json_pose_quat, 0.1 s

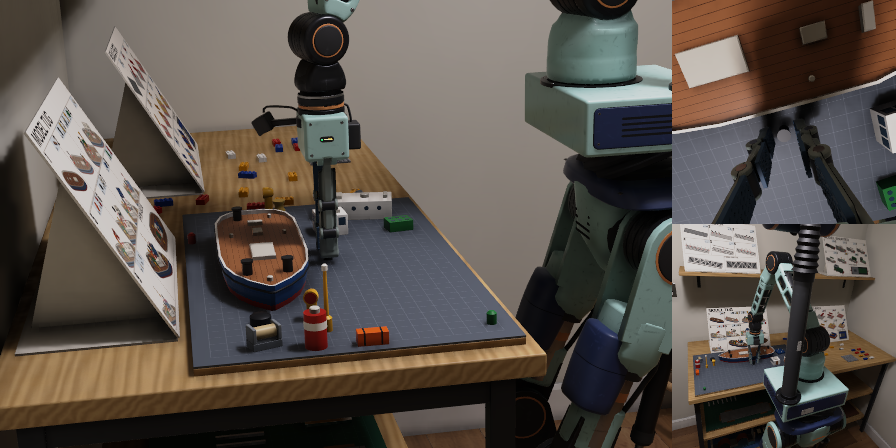R 452 101 863, 0 0 -100, -1 -100 0, 27. Base. Camera 646 1596 1321, -13 -95 -28, -99 15 -4
{"arm": {"position": [0.452, 0.101, 0.863], "rotation": [0.001, 1.000, -0.004, 0.000], "gripper": 0.027}, "base": [0.000, 0.000, 0.000]}

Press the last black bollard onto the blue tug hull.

{"arm": {"rotation": [0.001, 1.000, -0.004, -0.001], "gripper": 0.000}}
